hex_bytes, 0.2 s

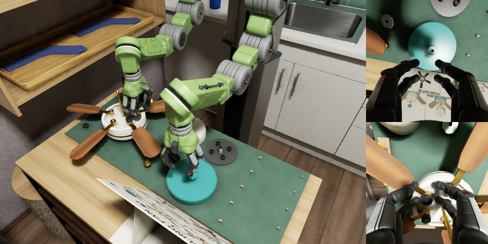R -189 678 782, 0 100 1, -53 1 -85, 33, tips 19 -24 147, 18 24 147, -18 25 147, -18 -24 146. L -20 648 495, 0 100 0, 92 0 -40, 31, tips 19 23 146, 18 -24 147, -18 -23 146, -18 24 147. Base. Camera 786, -2 69 72, 100 3 0

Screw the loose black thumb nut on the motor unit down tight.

7EB7A17FB7F0811279BE28008008008007F17FF8007EF7F3800800800800800800800800800C0B800800800800800800800800800800800800800800800
